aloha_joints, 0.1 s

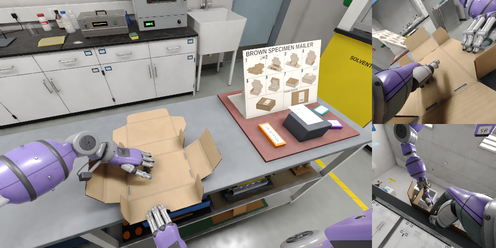R joints 30 20 -92 79 -105 -85 125, 321 29 2, 91 25 -32, 31 8 95, 0, tips 16 42 122, 21 55 124, 4 56 123, -12 56 122. L joints 78 34 -82 76 100 -50 -63, 479 62 -1, 1 -1 -100, 1 100 -1, 0, tips 65 -96 80, 23 -80 105, 5 -83 109, -13 -79 106. Torso joints 471. Base. Head -17 46. Camera 143 -24 561, 67 -21 -72, -30 -96 0
[1.355, 0.586, -1.439, 1.334, 1.742, -0.873, -1.105, 0.00, 0.065, -0.096, 0.080, 0.023, -0.080, 0.105, 0.005, -0.083, 0.109, -0.013, -0.079, 0.106, 0.529, 0.357, -1.612, 1.383, -1.836, -1.479, 2.188, 0.00, 0.016, 0.042, 0.122, 0.021, 0.055, 0.124, 0.004, 0.056, 0.123, -0.012, 0.056, 0.122, 0.471, 0.000, 0.000, 0.000, -0.301, 0.800]

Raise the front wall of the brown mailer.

[1.356, 0.580, -1.447, 1.323, 1.734, -0.876, -1.099, 0.00, 0.065, -0.096, 0.080, 0.023, -0.080, 0.105, 0.004, -0.087, 0.114, -0.013, -0.079, 0.106, 0.530, 0.358, -1.612, 1.386, -1.835, -1.477, 2.186, 0.00, 0.020, 0.069, 0.107, 0.020, 0.036, 0.115, 0.005, 0.048, 0.120, -0.012, 0.052, 0.120, 0.470, 0.000, 0.000, 0.000, -0.300, 0.800]
